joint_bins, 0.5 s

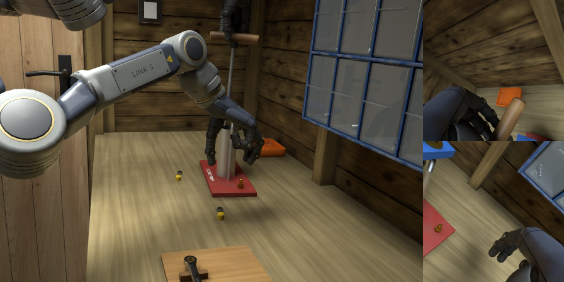R joints 26 50 -60 83 27 -74 28, 598 -100 134, 0 0 -100, 98 19 0, 65, tips 15 7 124, 24 86 125, 6 87 125, -10 40 67, -22 39 60. L joints -43 89 53 57 -88 -89 31, 636 117 373, 0 0 -100, -71 -71 0, 20, tips 15 -25 124, 21 -65 124, 3 -54 126, -13 -54 122, -28 -57 109. Torso joints 623. Base. Camera 429 -817 377, 17 95 -27, 99 -16 5

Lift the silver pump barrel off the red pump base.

128 128 128 128 128 128 128 172 128 128 128 128 128 128 128 128 128 128 128 128 128 128 128 128 128 128 128 128 128 128 13 128 128 128 128 128 128 128 128 128 128 128 128 128 128 128 128 128 128 128
